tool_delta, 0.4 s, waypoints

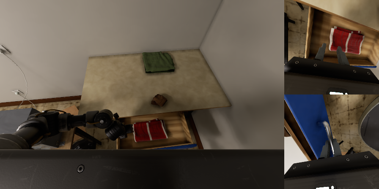R 106 897 54, -8 71 70, 8 71 -70, 12. L -92 764 206, 17 95 26, 97 -21 11, 36. Base. Head 0 58. Camera 1626, 0 85 53, 100 0 0

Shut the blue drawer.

R500482520500500500488 L500500500500500500501 B500500500 E500500
